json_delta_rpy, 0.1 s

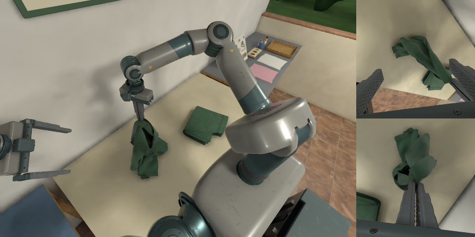R 545 53 377, 0 0 -100, 85 53 0, 4. L 495 362 456, 13 -53 -84, 82 -42 39, 128. Base. Camera 58 263 955, 48 -45 -75, -64 -77 5

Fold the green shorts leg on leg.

{"right": {"position": {"x": -2.0, "y": -3.2, "z": 17.5}, "grip": 0.00}, "left": {"position": {"x": -2.1, "y": -4.5, "z": 5.1}, "rotation": {"roll": -3.0, "pitch": 1.7, "yaw": 1.8}}}
